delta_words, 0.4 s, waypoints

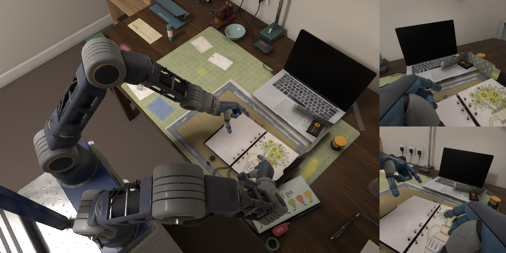R 139 889 348, -45 76 46, 72 1 69, 61, tips 13 -10 103, 13 89 104, 5 37 62, -9 34 56. L 116 889 522, 44 76 -48, -72 -2 -69, 60, tips 13 10 103, 13 -89 104, 5 -37 62, -8 -34 56. Camera 1764, -6 86 50, 100 7 0

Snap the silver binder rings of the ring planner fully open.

done
